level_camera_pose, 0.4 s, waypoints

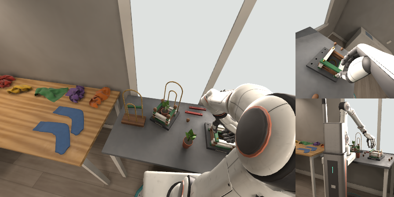R 429 629 355, 0 100 1, 97 0 -25, 25, tips 21 43 177, 30 90 178, 6 90 178, -18 91 172, -39 93 155. Base. Camera 792, 0 70 71, 100 0 0
R607657339500600501597500475025t500500500i500500500m500500500r500500500l500500500 B500500500

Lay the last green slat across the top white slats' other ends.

R598643341498600499600502507025t499499500
